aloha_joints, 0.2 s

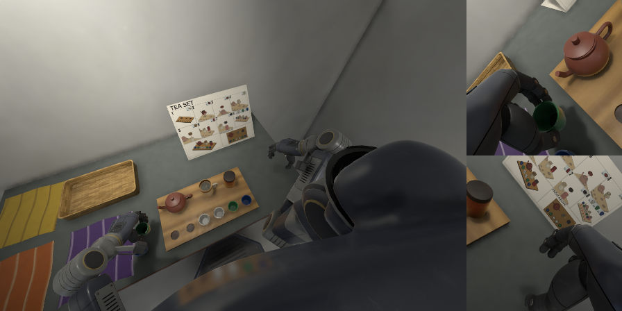R joints 2 6 55 119 33 -110 -62, 325 -352 184, 0 0 -100, 94 34 0, 64, tips 15 7 125, 24 86 126, 6 86 125, -10 40 66, -21 39 60. L joints 1 -25 18 123 27 -67 -34, 324 237 108, 1 0 -100, -96 26 -1, 38, tips 15 -19 124, 24 -71 126, 6 -72 125, -10 -42 56, -22 -42 51. Torso joints 650. Base. Head -25 56. Camera 95 -30 740, 50 -23 -83, -42 -91 0
[0.026, -0.441, 0.307, 2.152, 0.477, -1.171, -0.596, 0.39, 0.015, -0.019, 0.124, 0.024, -0.071, 0.126, 0.006, -0.072, 0.125, -0.010, -0.042, 0.056, -0.022, -0.042, 0.051, 0.036, 0.112, 0.951, 2.079, 0.573, -1.915, -1.077, 0.66, 0.015, 0.007, 0.125, 0.024, 0.086, 0.126, 0.006, 0.086, 0.125, -0.010, 0.040, 0.066, -0.021, 0.039, 0.060, 0.650, 0.000, 0.000, 0.000, -0.435, 0.981]

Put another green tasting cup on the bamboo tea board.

[0.034, -0.604, 0.158, 2.235, 0.377, -1.057, -0.491, 0.24, 0.016, -0.033, 0.122, 0.023, -0.064, 0.124, 0.006, -0.064, 0.124, -0.010, -0.042, 0.056, -0.022, -0.042, 0.051, 0.036, 0.112, 0.951, 2.079, 0.573, -1.914, -1.077, 0.66, 0.015, 0.008, 0.125, 0.024, 0.086, 0.125, 0.006, 0.087, 0.125, -0.010, 0.040, 0.066, -0.021, 0.039, 0.059, 0.650, 0.000, 0.000, 0.000, -0.435, 0.981]
